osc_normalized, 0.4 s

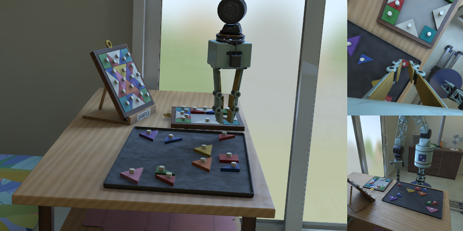R 767 -148 839, 0 -1 -100, -94 -34 0, 25. Camera 863 1669 1293, 4 -97 -25, -100 -5 4

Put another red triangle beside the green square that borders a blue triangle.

[-0.006, 0.055, -0.022, 0.000, 0.000, 0.000, 0.72]
